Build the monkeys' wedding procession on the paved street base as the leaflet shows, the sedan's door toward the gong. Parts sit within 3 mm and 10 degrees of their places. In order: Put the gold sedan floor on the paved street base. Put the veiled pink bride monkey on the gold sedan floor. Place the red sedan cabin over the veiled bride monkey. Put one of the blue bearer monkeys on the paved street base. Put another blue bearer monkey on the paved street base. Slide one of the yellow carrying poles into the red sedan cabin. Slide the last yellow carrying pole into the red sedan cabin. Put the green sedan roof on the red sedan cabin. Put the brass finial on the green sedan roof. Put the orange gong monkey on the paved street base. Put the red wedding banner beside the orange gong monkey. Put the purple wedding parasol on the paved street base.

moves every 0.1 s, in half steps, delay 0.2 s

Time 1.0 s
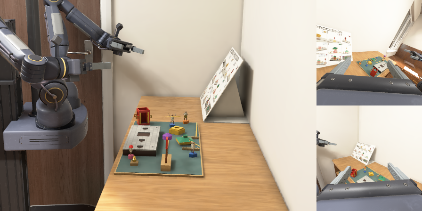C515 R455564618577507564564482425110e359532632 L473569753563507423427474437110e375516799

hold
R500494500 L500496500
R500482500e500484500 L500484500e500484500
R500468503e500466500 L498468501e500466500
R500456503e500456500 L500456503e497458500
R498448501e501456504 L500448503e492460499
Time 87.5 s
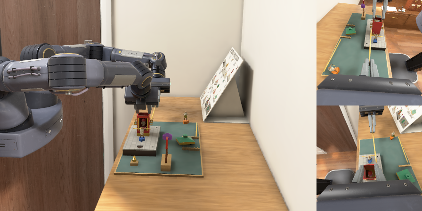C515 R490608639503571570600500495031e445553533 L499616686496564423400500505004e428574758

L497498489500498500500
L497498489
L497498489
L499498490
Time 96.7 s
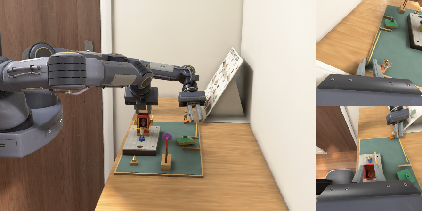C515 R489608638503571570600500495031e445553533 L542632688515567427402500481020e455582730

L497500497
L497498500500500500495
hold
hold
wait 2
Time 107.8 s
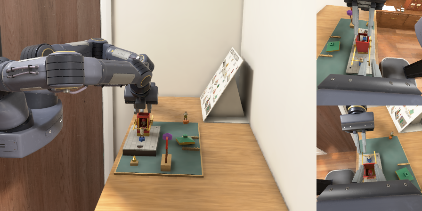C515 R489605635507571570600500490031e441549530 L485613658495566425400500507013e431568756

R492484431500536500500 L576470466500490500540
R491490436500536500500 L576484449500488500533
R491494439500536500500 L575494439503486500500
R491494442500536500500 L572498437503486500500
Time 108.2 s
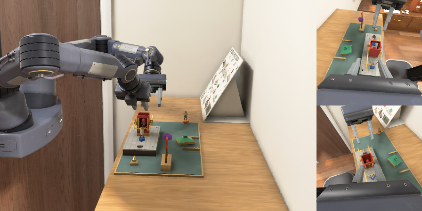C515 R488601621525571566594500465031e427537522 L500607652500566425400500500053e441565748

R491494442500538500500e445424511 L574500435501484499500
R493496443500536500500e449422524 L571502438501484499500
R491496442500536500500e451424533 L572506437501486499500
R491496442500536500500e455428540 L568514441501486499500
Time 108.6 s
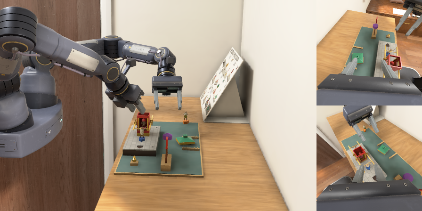C515 R486600608543571557580500440031e414521524 L516607638508567426401499489072e453564734

R490496440499536499500e459430547 L546536459501488499500
R489494436499536499500e459432556 L526556478501490499500
R487494435500536500500 L510560493501492499500
R487494432500536500500 L501548499
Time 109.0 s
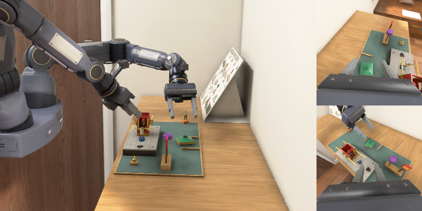C515 R484599594557570543561500421031e404505534 L527614629514568428402500481072e460567723

R486494428500534500500 L499530501
R487494432499528501500 L499510501
R491496456499516501500
hold
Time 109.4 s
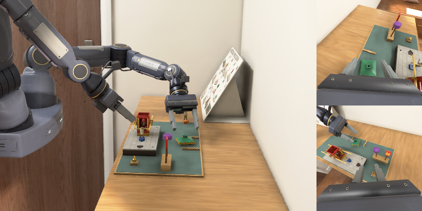C515 R482598579565571528539500408031e397497544 L527621628515568429402500479072e460571722

hold
hold
hold
hold
hold
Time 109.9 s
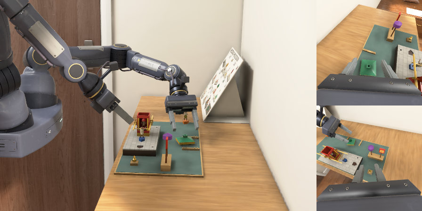C515 R481598577566571526537500407031e396496544 L527621628515568429402500479072e460571722

L499500501
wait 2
L499498501
hold
L499500501
L499512501
L497526500
L497530500
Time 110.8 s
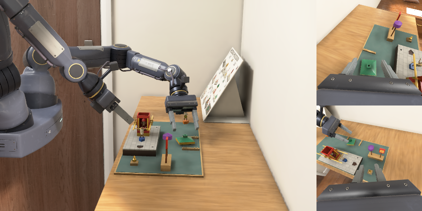C515 R481598577566571526538500407031e396496544 L528622628515568429402500479072e460572722

L499528501500502500500
L499524501
L499520501
L499516501
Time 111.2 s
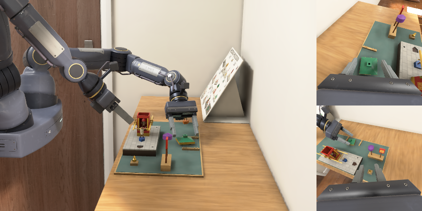C515 R481598577566571526538500407031e396496544 L527629628515568428402500480072e460576721

L497514500
hold
hold
L499498501500500500495
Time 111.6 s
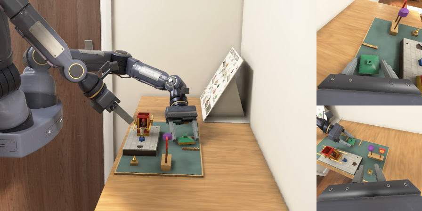C515 R481598577566571526538500407031e396496544 L527632628515568428402500480072e460578721

hold
hold
hold
L499498499500500500495
hold
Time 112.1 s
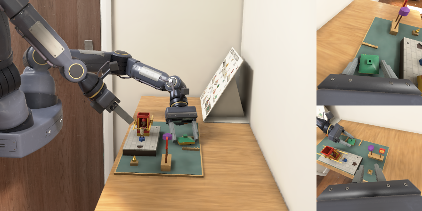C515 R481598577566571526538500407031e396496544 L527632629515568428402500480067e460578721

L497498500500500500495
hold
L499498501500500500495
hold
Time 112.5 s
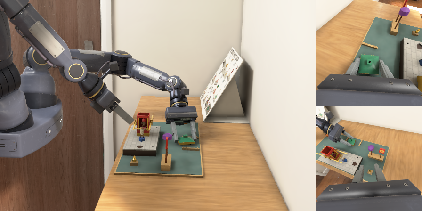C515 R481598577566571526538500407031e396496544 L527632628514568428402500480057e460578721

hold
hold
L499478501499500499495
L497452500
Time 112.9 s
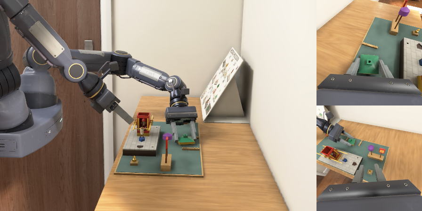C515 R481598577566571526538500407031e396496544 L527632628514568428402500480055e460578721

L497428500501504499500
L492414500500510500500
L467416504500514500500
L439426509500516500500e482450531
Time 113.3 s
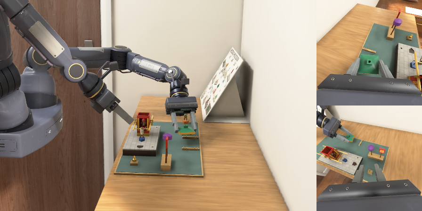C515 R481598577566571526538500407031e396496544 L527618628512568428401500483055e460571722

L418440512499516501500e474460545
L406456515499516501500e466472552
L403464515499516499500
L403472515500514500500
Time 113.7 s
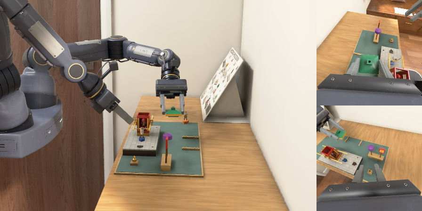C515 R481598577566571526538500407031e396496544 L511605631504568427400500495055e455561731

L413486514499512501500
L428500511499510501500
L452516507
L477526502
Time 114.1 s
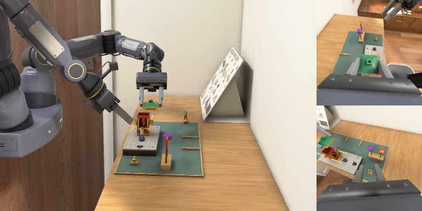C515 R481598577566571526538500407031e396496544 L492602634498568426400501504055e448558740

L490520501
L496508501
hold
hold
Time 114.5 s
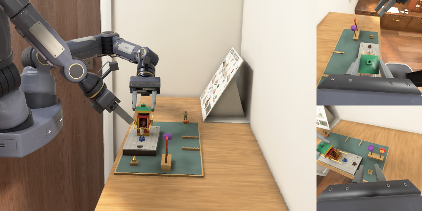C515 R482598577566571526538500407031e396496544 L489606634497568426400500504055e447560742

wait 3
L500500500
L500502500501502499500
L499502499
L497502500
L497504500
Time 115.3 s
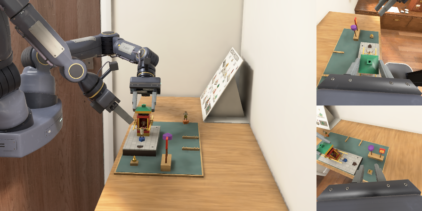C515 R481598577566571526538500407031e396496544 L490606634497568427400501505055e447560741

hold
L497502500
L499502501
L499504501
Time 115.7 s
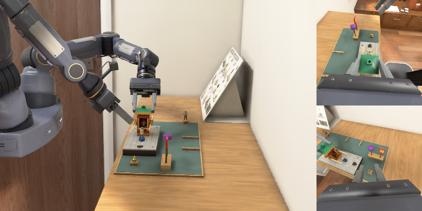C515 R481598577566571526538500407031e396496544 L490607634497568427400501505055e447560741

L500504500
L499504499
L497502500
L497502500
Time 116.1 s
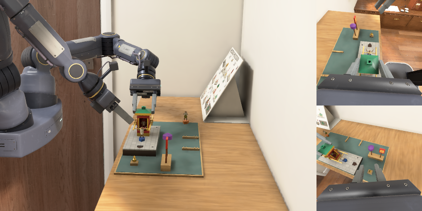C515 R481598577566571526538500407031e396496544 L490608634497568427400501505055e447561741

hold
hold
L497500500500500500510
L497500500500500500509
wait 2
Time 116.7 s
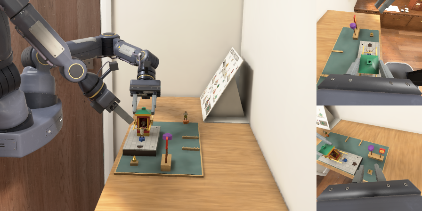C515 R481598577566571526538500407031e396496544 L490609634497568427400500505055e447561741

hold
hold
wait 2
R497518497500488500497 L498480507
R496536493500478503497 L497462514497498500500
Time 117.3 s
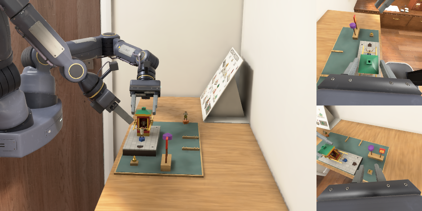C515 R481598577566571526538500407031e396496544 L490609634497568427400500505064e447561741

R497542489500472503500 L497460523494488500500
R496538490500466500500e478640358 L496470537489478500500
R497534489500464500500e470658373 L496478545484470498500
R496532490500464500500e477654406 L496484545484468498500
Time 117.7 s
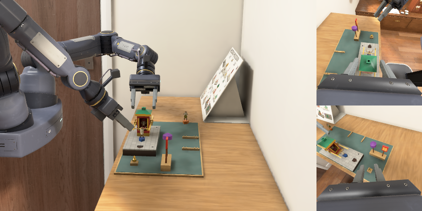C515 R481606576559572537553500415028e395517519 L489602638501566425400501499064e441558747

R496534493499464501500e490634438 L496488542484468498500
R497540494499464501500 L499490542486468497500
R499544499499466501500 L500494544490466498500
R503548503499472501500 L500494544493466498500
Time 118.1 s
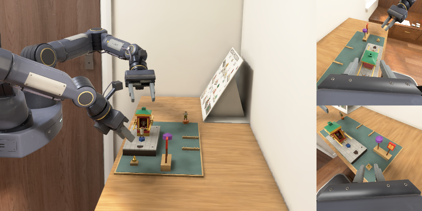C515 R481614574546573551574500433028e391547504 L489599648521557420403500475064e427557757

R504536507500484500500 L498494544497466497500
L498496544500466500500
R499502501499498499500 L495496544503466503500
L496498545506466503500
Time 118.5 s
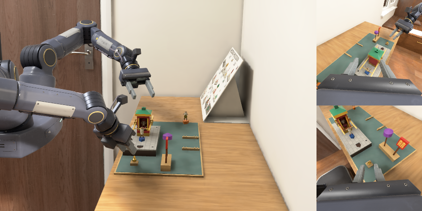C515 R482622574536573558584501446028e395558502 L489598657542553426413500451064e417542759

L496498545508466506500
L496498545508468509500
L495498549510468510500
L493498551511470512500
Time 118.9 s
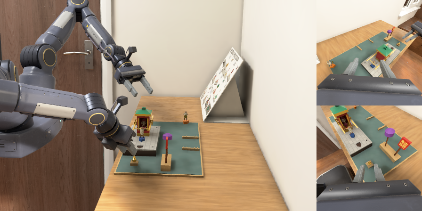C515 R482622574536573558585500447028e395558502 L489598667557558442429500430064e411514744

L492496555511470514500
L492496558510470516500
L491498545507478510500
L494498520
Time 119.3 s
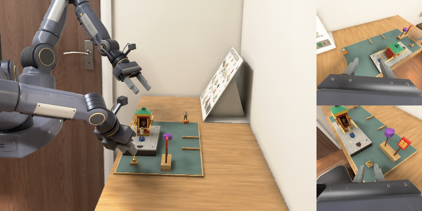C515 R482622574537573558585500447028e395558502 L488598679562568461447500415064e405500730

L497500506501498501500
hold
hold
R499500501
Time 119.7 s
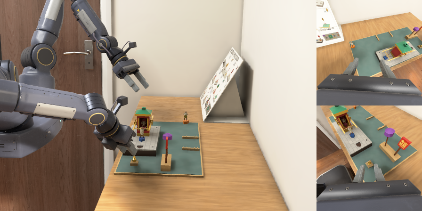C515 R482622574537573558585500447028e395558502 L487598683563571467453500412064e404498727

R504510510
R509518519499500501500
R509522521 L500498500
R508520520
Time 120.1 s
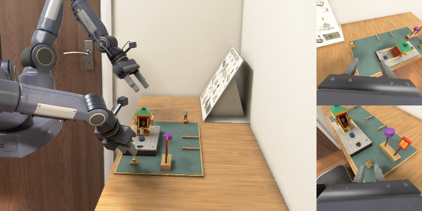C515 R482624576536573558585500447028e398559503 L487598683562571467453500412064e404498727

R507518516
R505516514
R505512511
R503508509
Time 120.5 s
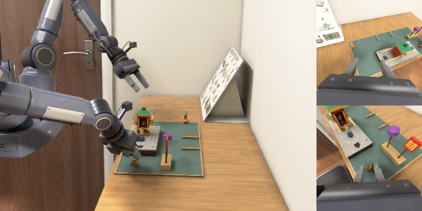C515 R485629579536574557585500447028e403561504 L487598683562571467453500412064e404498727

R500504506
hold
hold
hold
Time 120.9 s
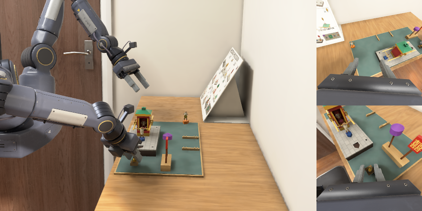C515 R485631581536574557585500447028e404561504 L487598683562571467453500412064e404498727

hold
R500498500
R500498500500502500495
hold
R497500500500500500500
hold
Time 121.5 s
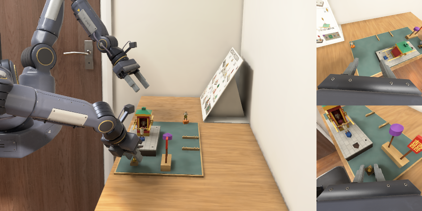C515 R486631581536574557584500446028e405561504 L487598683562571467453500412064e404498727

R500498500500500500495
R500498500500500500495
R499498501500500500495
R499498501500500500495
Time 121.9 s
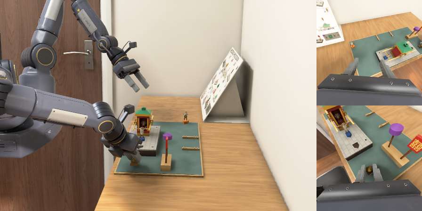C515 R486631581536574557584500446018e405561504 L487598683562571467453500412064e404498727

R499498501500500500495
R499498501500500500496
hold
R497498500500500500497
R497498500500500500497
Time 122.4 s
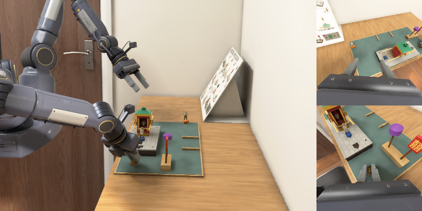C515 R486631581536574557584501446012e405561504 L487598683562571467453500412064e404498727

R499498499499500499497
R500500500499500499497
R499500501500500500505
hold
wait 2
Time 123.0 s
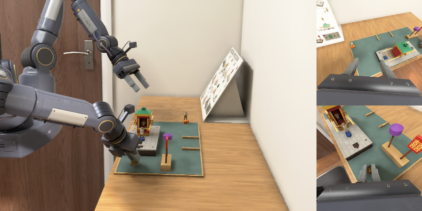C515 R486631581536574557584500446012e405561504 L487598683562571467453500412064e404498727

R499476501
R499450501
R498430510
R499418525500500497500
R503426558
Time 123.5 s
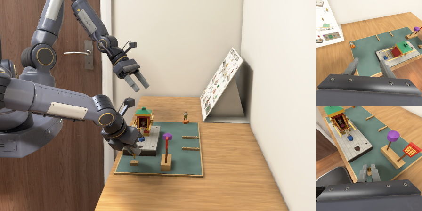C515 R486621581536574557584500446012e403555505 L487598683562571467453500412064e404498727

R507442585499500496500
R506452599
R506454599497498497500
R506456596
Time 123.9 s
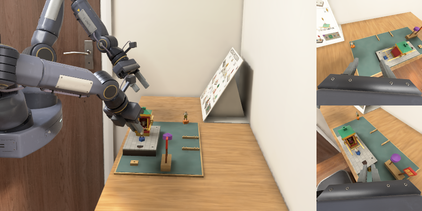C515 R487608598538573556584498446012e412541512 L487598683562571467453500412064e404498727

R505458601499500496500
R505460601
R505464595500500497500
R505472586500500497500
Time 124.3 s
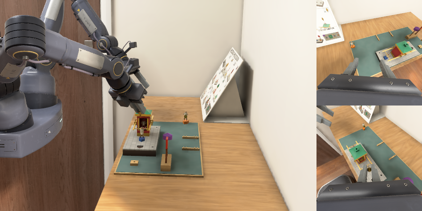C515 R489599619539574555584495447012e425527527 L487598683562571467453500412064e404498727

R505484572
R502500551
R499514531
R500512514499500499500
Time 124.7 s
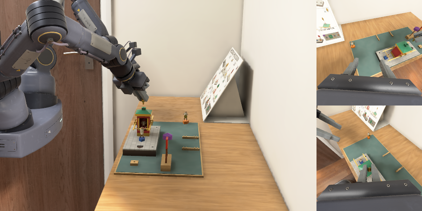C515 R490596635540573555584494447012e433522540 L487598683562571467453500412064e404498727

R498504504
hold
hold
hold
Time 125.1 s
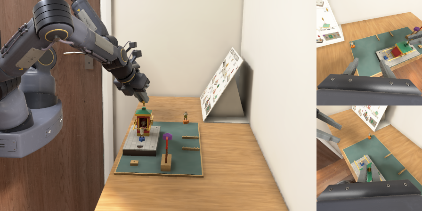C515 R491598637540573555584493447012e435521542 L487598683562571467453500412064e404498727

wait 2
R499500499
R499504499501500501500
R496504498
R496504498
R499502499
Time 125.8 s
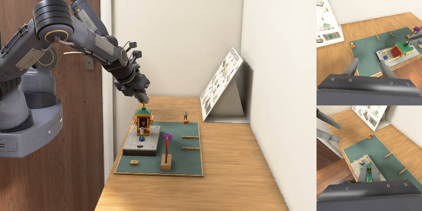C515 R490599637540573555584494447012e435522542 L487598683562571467453500412064e404498727

R500502500
R499504499
R497504500
R497504500
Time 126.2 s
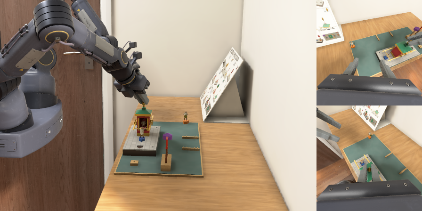C515 R491600637540573555584494447012e436522542 L487598683562571467453500412064e404498727

R497504500
R497504500
R497504500
hold
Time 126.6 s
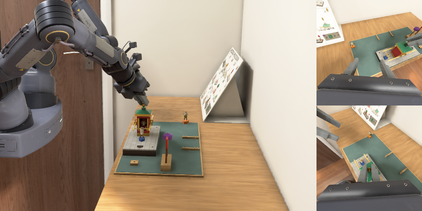C515 R490601637540573555584494447012e436522542 L487598683562571467453500412064e404498727

R499502499
R499504499
hold
hold
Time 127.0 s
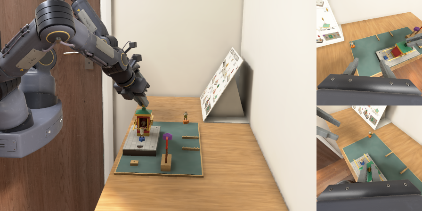C515 R490602637540573555584494447012e436522543 L487598683562571467453500412064e404498727

R499500499500500500510
R499500499500500500509
hold
hold
hold
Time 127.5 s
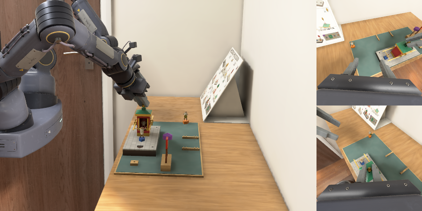C515 R491602637540573555584495447022e436523542 L487598683562571467453500412064e404498727

hold
hold
hold
hold
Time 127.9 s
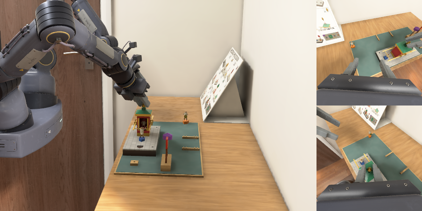C515 R491602637540573555584494447021e436523542 L487598683562571467453500412064e404498727

hold
hold
hold
hold
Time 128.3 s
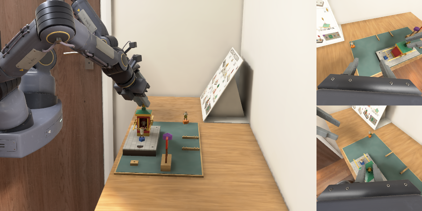C515 R491602637540573555584494447021e436523542 L487598683562571467453500412064e404498727

hold
R486480486500502500500 L515508505501500501495
R478458468500506500500 L537520509503498506500
R479446449500512500500 L553530513505498511500
R483448430501518501500 L568536516508498517500
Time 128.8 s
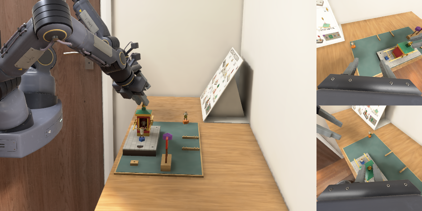C515 R488598634541573554583494445021e432519540 L491600684561572468453500412063e408500727

R489464411501524501500 L573540519511498520495
R495486397503526500500 L573540519511496520500
R497496390503530500500 L573540519511496520495
R498498385503532500500 L575542517511498520500
